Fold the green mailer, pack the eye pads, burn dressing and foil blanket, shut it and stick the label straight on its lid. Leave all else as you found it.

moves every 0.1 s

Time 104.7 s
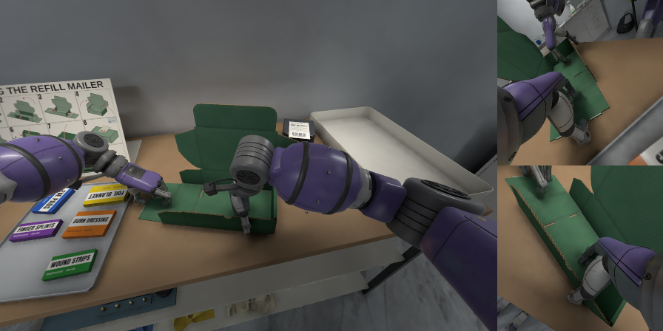C542 R496612318511594467470535589067t515505624i521586626m504588626r487590621e571567292 L432620334511599499401511509032t516487608i516422608m506456574r490460566e401550273 E496542

Ri502519497 L504496501
Rm500507501 L505494501t500495498
Ri502520497 L506492501
L507490501t500494497
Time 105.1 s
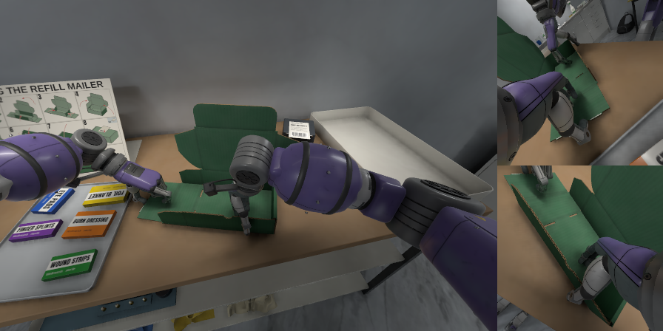C542 R496612318511594467470535589067t515505624i521586625m504588625r487590621e571567292 L432618334511599499401511509032t516487608i516422608m506456574r490460566e401549273 E496542

Ri502521497m500508501 L508489501
Ri503521497 L510487501t500493497
L513486500t500493496
Ri503522496m501507501 L518483500
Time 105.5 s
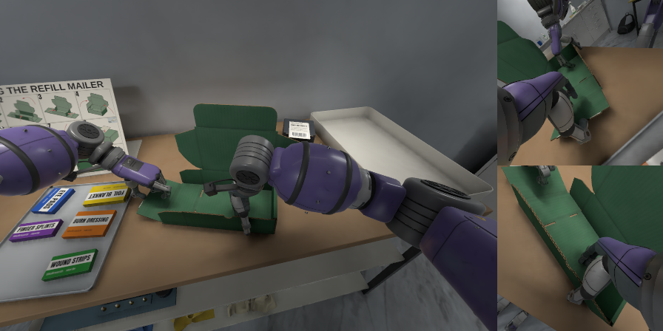C542 R496612318511594466470535589068t515505624i520586626m504589625r487590621e571567292 L433612335511599500401511509031t516485608i516422608m506456574r490460566e399547272 E496542

Rm501507501 L523483499e497489500
R501513498 L528486498t499495497e499490501
Ri503522496 L528491498e500494501
L519498499t499499499e501498501
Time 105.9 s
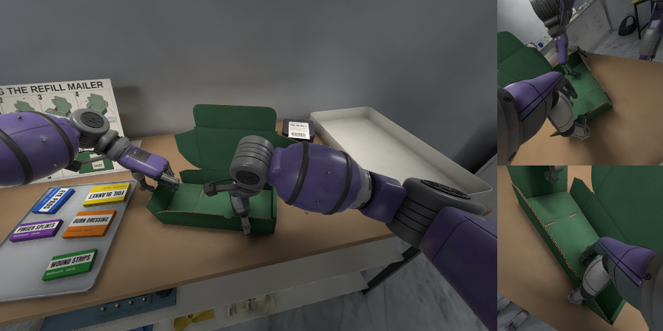C542 R496612318511594467470535589069t515505624i521588625m504590625r487590621e570567293 L442604334511599500401511509024t516479605i516422608m506456574r490460566e398542272 E496542

L506501501499500499500t499502500
L490499503t499504501
Rm500505501 L478496504t499504501
L469494505t500504501
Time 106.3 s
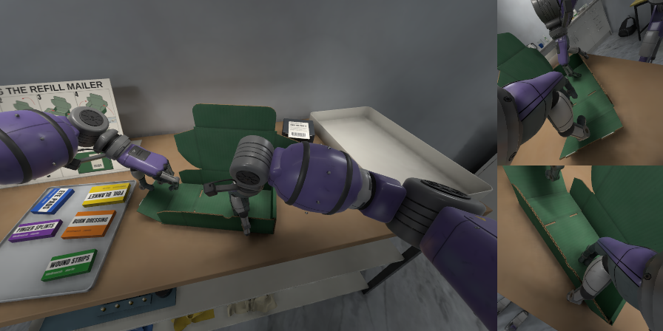C542 R496612317511594467470535589069t515505624i521588625m504590625r487590621e570567292 L440603334511599499401511509027t515481606i516422608m506456574r490460566e397542271 E496542

L468495505t501503501
L479498504
Ri502521496
Rm500504502
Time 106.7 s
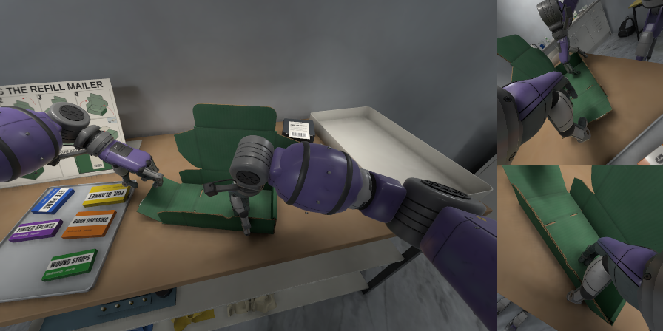C542 R496612317511594466470535589069t515505624i521588625m504590625r487590621e570567292 L431601335512599499401512509029t516483607i516422608m506456574r490460566e397542271 E496542

hold
hold
Ri502521497
L500502502
L499502503
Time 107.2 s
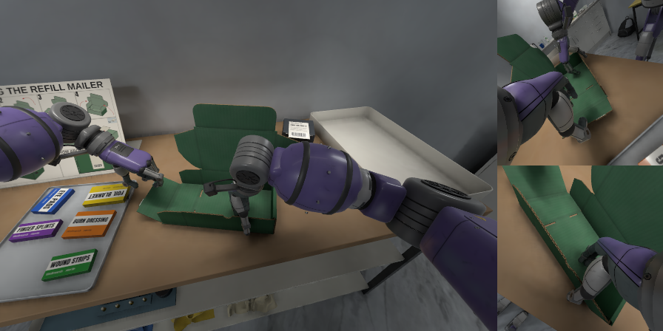C542 R496612318511594467470535589069t515505624i521589626m504589626r487590621e570567292 L431601335512599499401512509029t516484607i516422608m506456574r490460566e397542271 E496542

Ri501520496m500504501 L499503503
hold
hold
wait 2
Rm500504500 Le500507498
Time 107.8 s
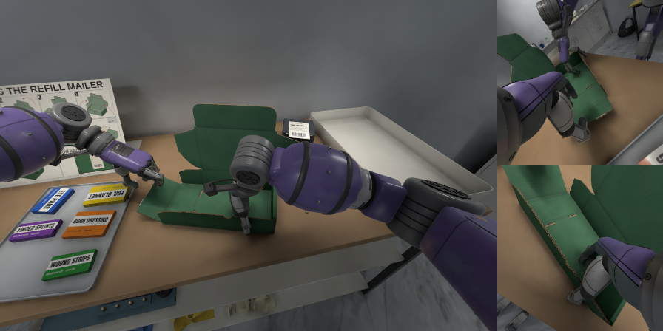C542 R496612318511594467470535589069t515505624i521589626m504589626r487590621e570567292 L431602335512599499401512509029t516484607i516422608m506456574r490460566e397542271 E496542

Le500514497
Le501518497
L500501502e502518498
Le503517498
